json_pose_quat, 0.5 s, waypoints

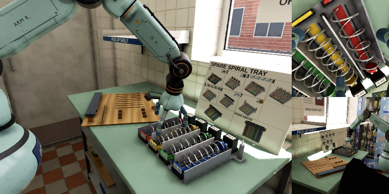R 548 -143 94, 3 25 -97, 89 43 13, 125, tips 0 -71 147, 61 35 147, -61 35 147. Base. Camera 117 -648 451, 51 78 -35, 83 -55 0
{"arm": {"position": [0.548, -0.143, 0.094], "rotation": [0.055, -0.520, -0.845, -0.113], "gripper": 0.125, "thumb": [0.000, -0.071, 0.147], "index": [0.061, 0.035, 0.147], "middle": [-0.061, 0.035, 0.147]}, "base": [0.000, 0.000, 0.000]}

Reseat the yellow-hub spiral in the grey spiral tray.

{"arm": {"position": [0.549, -0.136, 0.066], "rotation": [0.049, -0.522, -0.846, -0.094], "index": [0.061, 0.035, 0.146]}}
